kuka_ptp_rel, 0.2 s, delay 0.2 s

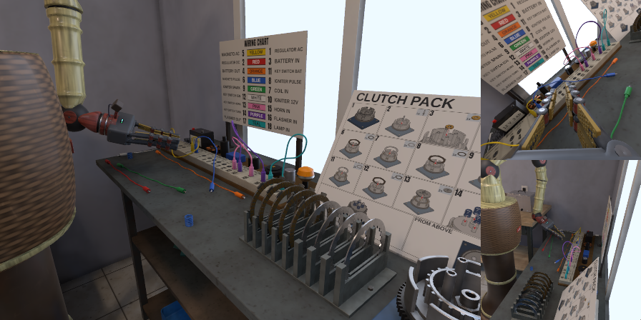R joints -45 40 67 83 -111 75 37, 491 110 114, 85 -43 -31, -53 -73 -44, 20. Torso joints 419. Camera 104 -704 330, 59 74 -31, 78 -63 -3

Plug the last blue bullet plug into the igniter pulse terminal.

PTP_REL {A1 3.34, A2 -2.88, A3 -0.97, A4 -1.24, A5 9.51, A6 -5.12, A7 8.30}
